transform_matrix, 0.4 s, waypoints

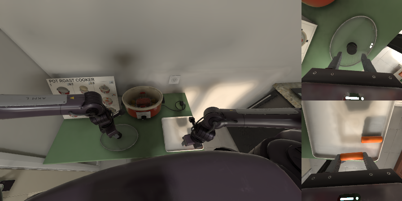R 223 -271 61, 1 0 -100, 1 -100 0, 63. L 366 150 105, 0 0 -100, -93 -36 0, 56. Base. Head -12 54. Camera 126 -17 696, 57 -12 -81, -21 -98 0
right matrix: 1.000 0.013 0.006 0.223 0.013 -1.000 0.002 -0.271 0.006 -0.002 -1.000 0.061; gripper: 0.063
left matrix: 0.362 -0.932 0.001 0.366 -0.932 -0.362 -0.001 0.150 0.001 0.000 -1.000 0.105; gripper: 0.056
base: 0.000 0.000 0.000
head: -0.208 0.941

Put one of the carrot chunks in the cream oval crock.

right matrix: 0.999 -0.032 0.003 0.324 -0.032 -0.999 0.002 -0.212 0.003 -0.002 -1.000 0.148; gripper: 0.057
left matrix: 0.362 -0.932 0.001 0.366 -0.932 -0.362 -0.001 0.151 0.001 -0.001 -1.000 0.105
head: -0.206 0.940
